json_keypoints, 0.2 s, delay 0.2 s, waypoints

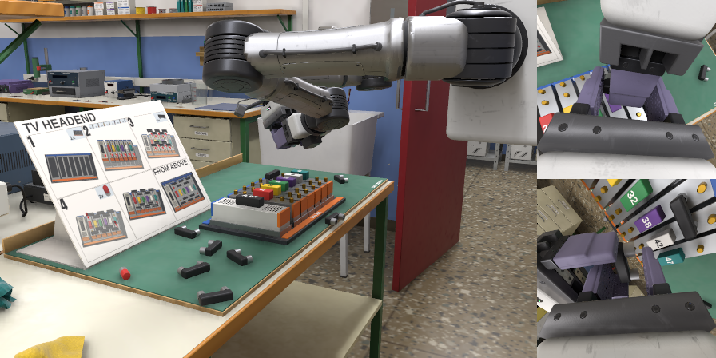R 491 -58 182, -44 25 -87, 75 -43 -50, 39. L 480 -50 189, 75 -43 -50, -49 -87 0, 54. Base. Camera -74 1098 417, 46 -85 -25, -88 -47 -1
{"right": {"points": [543.7, -87.4, 286.3, 469.2, -45.1, 197.2, 513.6, -70.4, 167.6]}, "left": {"points": [389.3, 1.0, 248.9, 461.7, -82.2, 189.0, 498.0, -18.2, 189.1]}, "base": [0.0, 0.0, 0.000]}

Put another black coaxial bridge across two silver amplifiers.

{"right": {"points": [549.0, -90.5, 296.2, 474.4, -48.3, 207.1, 518.9, -73.6, 177.6]}, "left": {"points": [389.0, 1.3, 247.3, 463.2, -77.4, 186.2, 494.5, -21.9, 186.0]}, "base": [-0.1, 0.2, 0.000]}
